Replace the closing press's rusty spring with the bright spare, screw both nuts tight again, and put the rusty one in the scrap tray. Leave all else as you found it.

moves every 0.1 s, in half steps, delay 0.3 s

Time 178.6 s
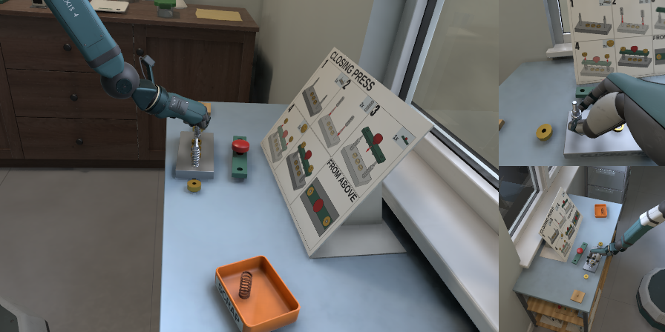C531 R481612478518572567596500474008t514530625i516561626m507545562e398505425

R501442498t500488500m500500506
R513434484498504500500t500497500m500500506
R527438468498506500500m500500505
R547460451498510500500m500500504
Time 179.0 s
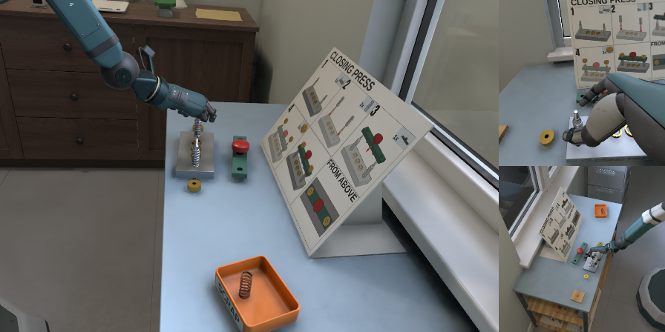C531 R481606478519572567596500473036t516511624i515581625m507544567e396502424

R561484437498514500500
R566498428497514503500
R566500428496514501500
R560502434498512500500
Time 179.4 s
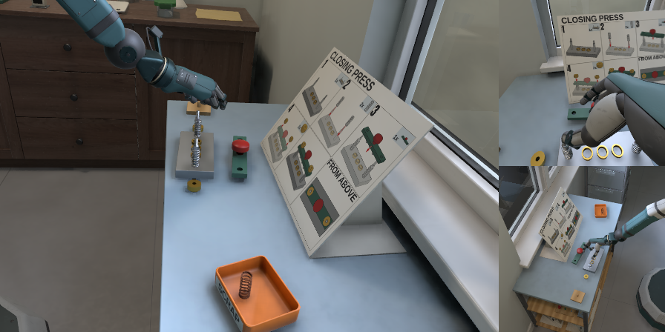C531 R488595471522573565595500468038t515510624i515583625m507544573e391497419

R550504444498510500500
R535510458498508500500
R522516472
R511512487
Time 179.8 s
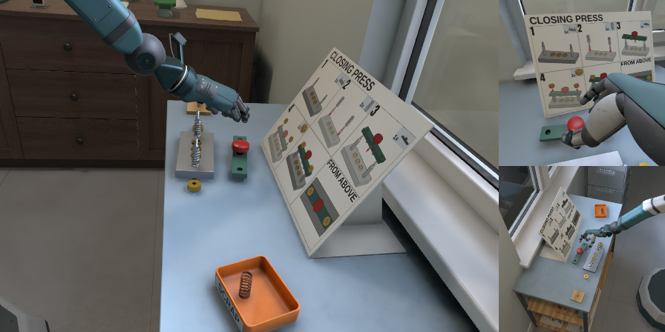C531 R501596457527574561591500459038t515510624i515583625m507544574e397499415

hold
hold
R500500498
R500504500t500501500i500499500
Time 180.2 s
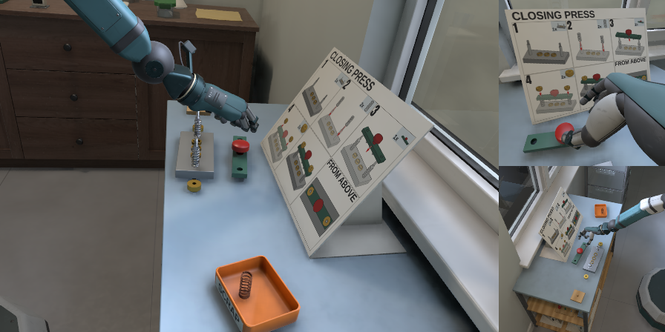C531 R505598453528575560590500457038t515510624i515583625m507544574e400502413

R503516505t500505500i500495500m500500499
R505534513500498500500t499500500i500499500m499500500
R509552520t500504500i500496500
R510564524500496500500t500499500i500501500m500500501
R510560524
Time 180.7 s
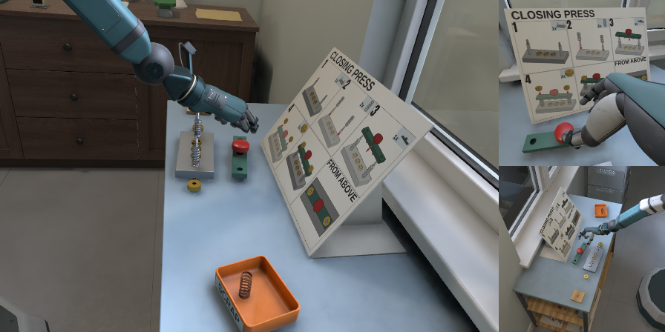C531 R505599453528575560590500457037t516511624i515582625m507544574e401503414

R509548520500498500500t500499500
R507532513500498500500
R504520507
R501508504
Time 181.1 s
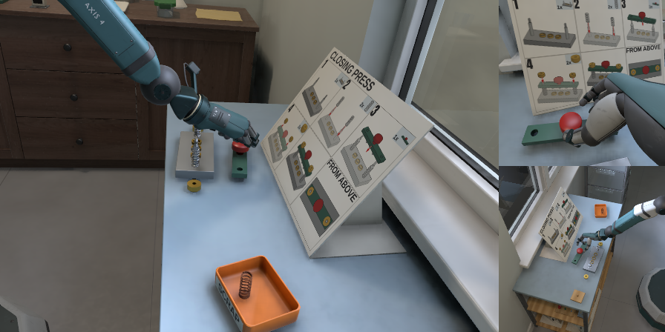C531 R507611457527575560591500459035t515512624i515580625m506544574e407510417

hold
hold
hold
Rt500505500i500495500
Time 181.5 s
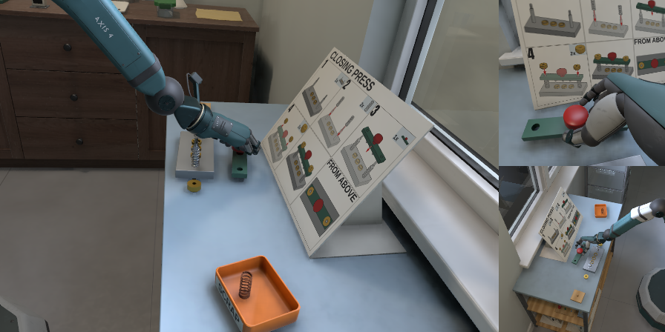C531 R508616460526575560592500460035t515512624i515581625m506544574e410514419

hold
Rt500505500i500495500
Rt500504500i500495500
Rt500504500i500495500
Rt500504500i500495500
Rt500498500i500495500
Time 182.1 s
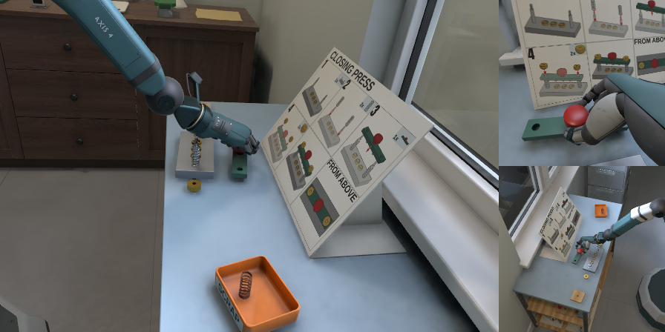C531 R508616460526575560592500460028t515517624i515576625m506544574e410514419

Rt500502500i500497500
Rt500509498i501492498m500500498
Rt501517497i502488497m500500497
R500494500t501518496i502486496m500500497
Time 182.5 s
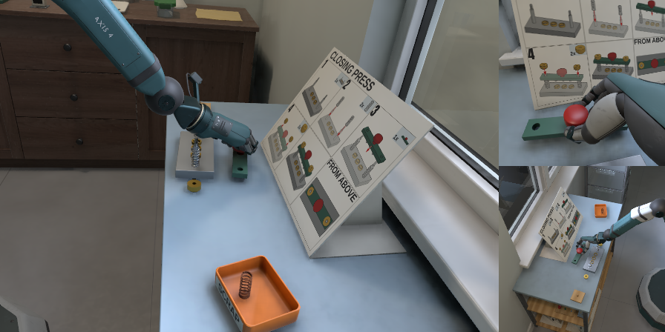C531 R508616460526575560592500460025t515517625i515571626m506544574e410514419

R500482500i502485497m500500497
R500464500m500500497
R500448500t502516497i501485496m500500497
R500430500i501484496m500500497
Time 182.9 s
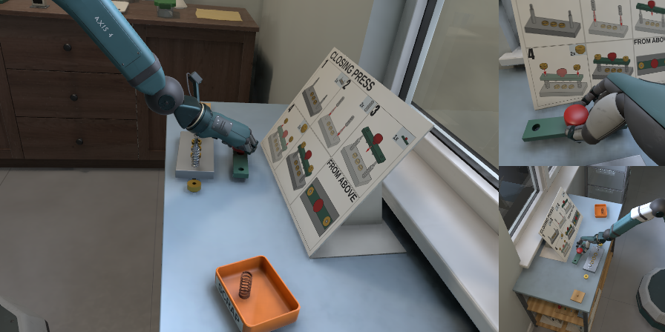C531 R508615460526575560592501460022t515520624i516571625m506544571e410514419

R498412500
R475412500500498500500m500500497
R438430501500496500500
R414456503500496500500m500500497
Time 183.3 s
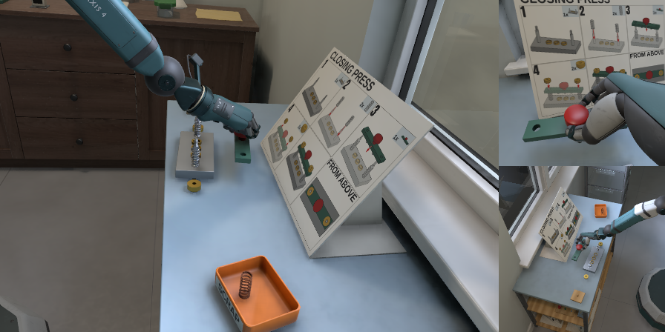C531 R508604460526575560592500460022t515520624i515571625m506544568e406508417

R408480504502494500500
R417500506500494500500
R429508505t503516497m500501498
R452512506500496502500
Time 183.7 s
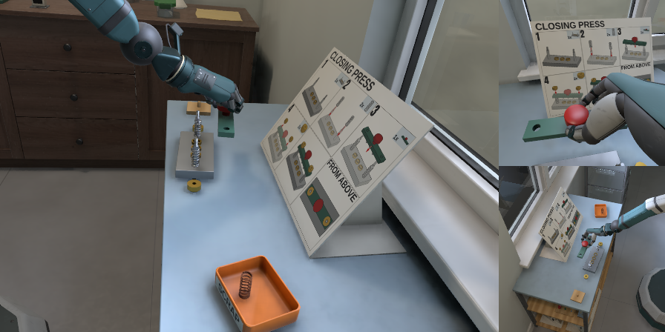C531 R493591459525575562593500462022t515520624i515571625m506544564e391495414

R474518504
R491518504
hold
hold
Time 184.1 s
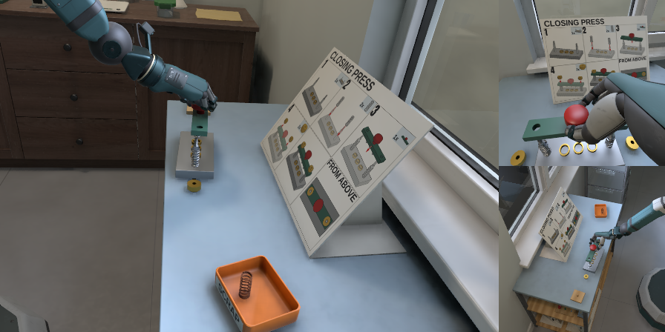C531 R483592460523575562594500465022t515520624i515571625m506545563e386492413

hold
hold
R500500498
R497504497
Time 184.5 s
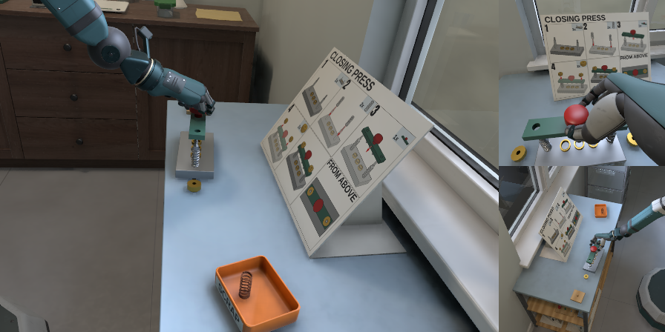C531 R482595460523575562594501465023t516520624i515571625m506545562e387492414

R497508497
R500510498
R500510498
R500510500
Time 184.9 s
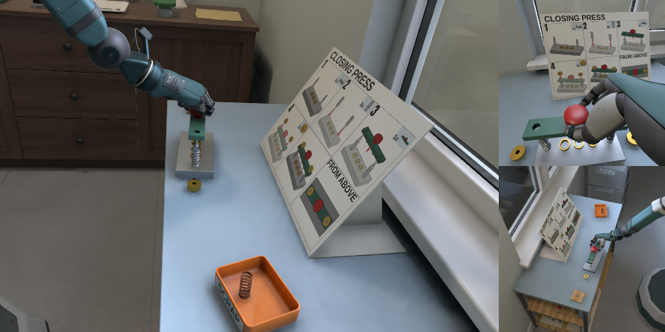C531 R482595460523575562594501465023t516520624i515571625m506545562e387493414

R500510500
R500510500
R500508498
R500508498
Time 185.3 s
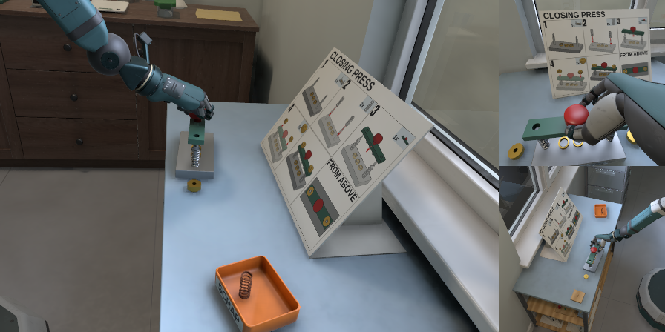C531 R482598460523575562594500465023t516520624i515571625m506545562e388493414

R500510500
R500510500
R500510500
R500508498
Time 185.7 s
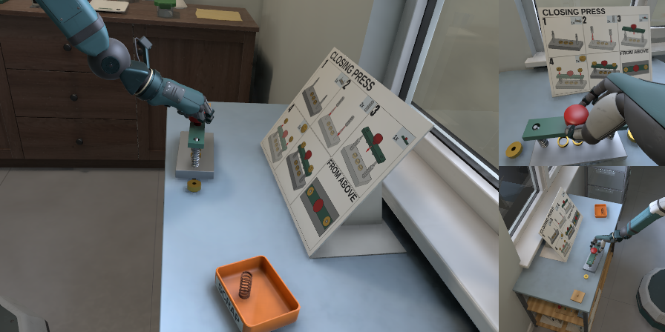C531 R482600460523575562594500465023t516520624i515571625m506545562e390494415

R500506500
hold
R500500500
hold
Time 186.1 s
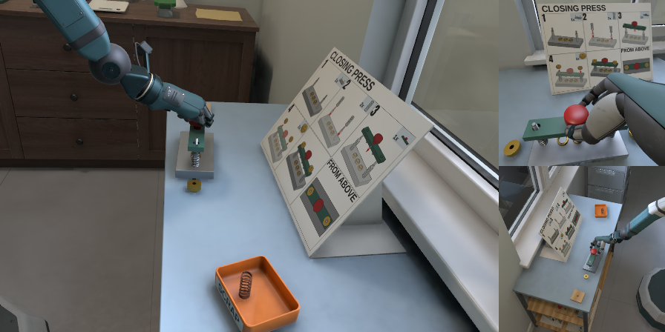C531 R482602460523575562594500465023t516520624i515571625m506545562e391496415

hold
Rt501508499i501492499
Rt500501500i500499500
R500498500t500498500i500502500
R500494500t500496500i500504500
R500484500t500493500i500509500m500499503
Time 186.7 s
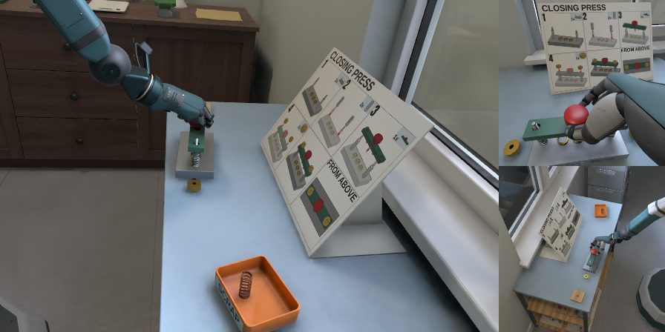C531 R482602460523575562594500465023t516520624i515571625m506545562e391496416

R498472500t500493500m500499506
R498458507496494499500t500497500i500505500
R500454516489488499500m500500506
R501464529482482500500m500500506
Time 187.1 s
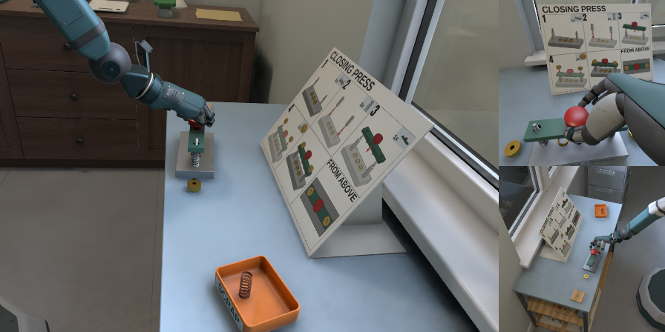C531 R482601460523575562594500465029t515516624i515576626m506545563e390495415

R500478539477476500500
R499490544475472500500m500500503
R499496544473472499500
R499498544475470498500m500500501
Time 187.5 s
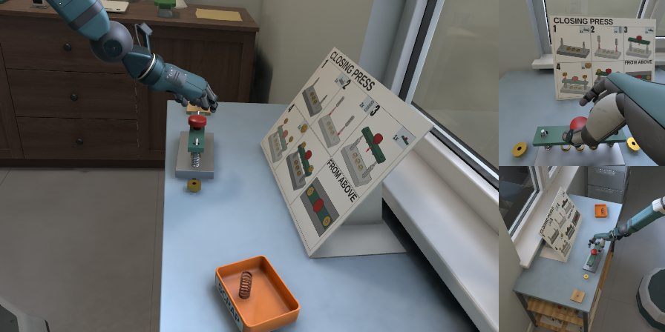C531 R482593463519579558596498472034t515513624i515580626m506544571e386492414

R497498546475470498500
R497498546475470498500
R497498544477470498500
R497498544477472498500
